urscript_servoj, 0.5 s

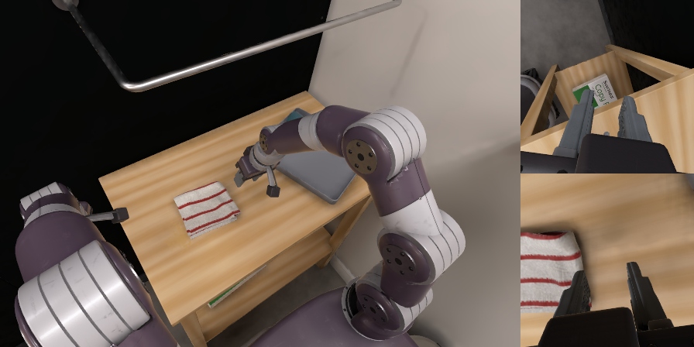R joints -1 12 27 100 14 23 -6, 495 -163 78, 32 10 -94, -6 -99 -12, 41. L joints 7 21 11 96 0 37 54, 522 245 120, 26 3 -97, 85 -48 21, 29. Torso joints 648. Base. Camera 94 148 785, 45 -40 -80, -58 -81 8
servoj([-0.0104, 0.2060, 0.4640, 1.7499, 0.2377, 0.4055, -0.1119]) # right
rq_move(143) # right
servoj([0.1226, 0.3654, 0.1928, 1.6748, 0.0018, 0.6429, 0.9445]) # left
rq_move(176) # left
set_torso([0.648])
set_base([0.000, 0.000, 0.0000])

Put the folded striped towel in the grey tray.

servoj([-0.1345, 0.2334, 0.4780, 1.7623, 0.2023, 0.3413, 0.0414]) # right
servoj([0.1230, 0.3652, 0.1929, 1.6750, 0.0033, 0.6427, 0.9427]) # left
